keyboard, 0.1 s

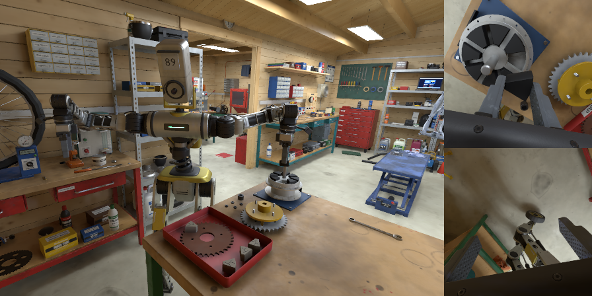R -655 288 960, 0 100 0, -44 0 90, 110. L 284 299 966, 0 100 0, -37 0 -93, 35. Base. Camera 500, 1 26 97, 100 -3 0

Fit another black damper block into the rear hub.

L> x10
